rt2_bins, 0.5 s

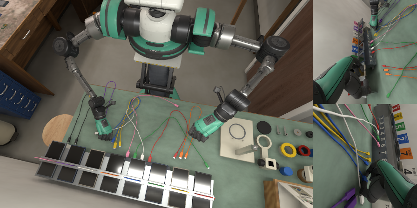R 532 -212 0, 48 -30 -82, 55 83 2, 4, tips 17 33 106, 18 60 107, 6 43 69, -10 40 61, -21 39 55. L 478 282 230, 34 16 -93, -42 91 0, 14, tips 17 -27 106, 17 -67 108, 7 -44 74, -10 -40 66, -21 -39 60. Base. Camera 673 130 909, -41 -9 -91, -20 98 0

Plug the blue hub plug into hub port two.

0 125 145 191 128 129 143 255 128 124 130 127 131 130 128 128 124 128 129 126 127 129 126 128 128 128 128 128 128 217 128 128 128 128 128 128 128 128 128 128 128 128 128 128 128 128 128 128
